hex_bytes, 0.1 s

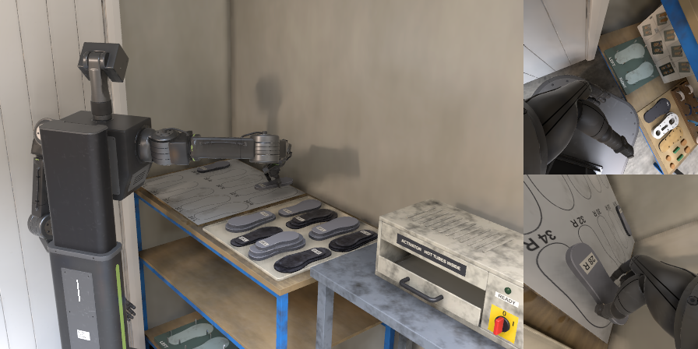R 51 899 2252, 28 94 19, -57 1 82, 29, tips 13 11 104, 13 67 105, 6 38 53, -8 35 48, -18 35 43. L -482 1334 2039, 82 48 -31, 20 -75 -63, 81, tips 13 10 103, 18 -89 104, 3 -90 105, -10 -90 102, -24 -88 86. Base. Camera 1804, 0 36 93, 100 0 0

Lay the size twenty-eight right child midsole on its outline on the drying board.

81392D7F77F17FA7F6D47800800800800800800800800800800800800800800800800800800800800800000800800800800800800800800800800800800800800800800800800
